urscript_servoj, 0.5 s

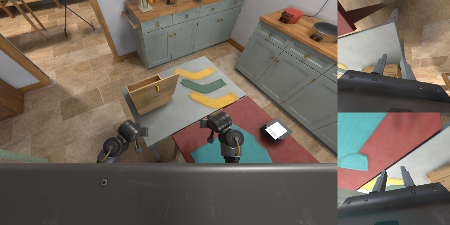R joints -6 -2 2 118 -35 -91 32, 428 -220 142, 37 0 -93, 0 100 0, 38. L joints -5 14 -29 123 -10 -95 43, 379 160 142, 34 0 -94, -1 100 0, 38. Torso joints 945. Base. Head 0 60. Camera 120 0 824, 50 0 -87, 0 -100 0
servoj([-0.1010, -0.0306, 0.0389, 2.0666, -0.6027, -1.5875, 0.5569]) # right
rq_move(167) # right
servoj([-0.0870, 0.2437, -0.5126, 2.1427, -0.1722, -1.6510, 0.7430]) # left
rq_move(166) # left
set_torso([0.945])
set_base([0.000, 0.000, 0.0000])
set_head([0.0001, 1.0477])

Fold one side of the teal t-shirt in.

servoj([-0.1051, -0.0384, 0.0514, 2.0727, -0.6026, -1.5880, 0.5423]) # right
servoj([-0.0856, 0.2467, -0.5176, 2.1416, -0.1738, -1.6495, 0.7507]) # left
set_base([0.000, 0.000, -0.2838])
set_head([0.0015, 1.0475])
